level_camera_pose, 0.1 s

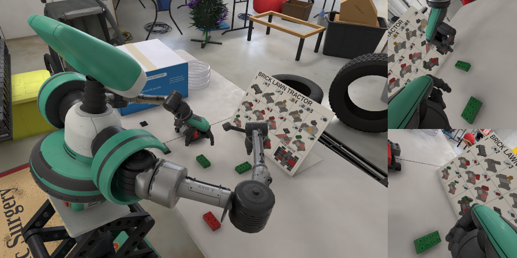R 231 787 858, 0 100 -1, 31 1 95, 0, tips 21 44 80, 17 47 124, 7 44 74, -10 40 66, -22 39 60. L 35 782 905, 0 100 0, -100 0 -6, 59, tips 15 4 124, 15 -97 125, 7 -44 75, -9 -40 65, -21 -39 59. Base. Camera 1629, 1 62 79, 100 -1 0
R558697465500600499531501595000t500500500i500500500m500500500r500500500l500500500 L509695476500600500400500494059t500500500i500500500m500500500r500500500l500500500 B500500500

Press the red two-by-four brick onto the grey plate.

R558697464500600499531501595000i500501500 L511696461500600500401500514059t500499500
